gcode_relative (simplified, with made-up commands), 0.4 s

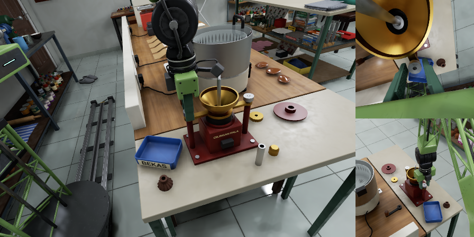R 775 -68 143, 0 0 -100, 14 -99 0, 36. Base. Camera 788 -480 461, -8 78 -62, 99 0 -13

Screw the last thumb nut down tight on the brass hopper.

G91 G1 X0.0 Y0.0 Z0.0 A0.0 B0.0 C32.9 S35.9
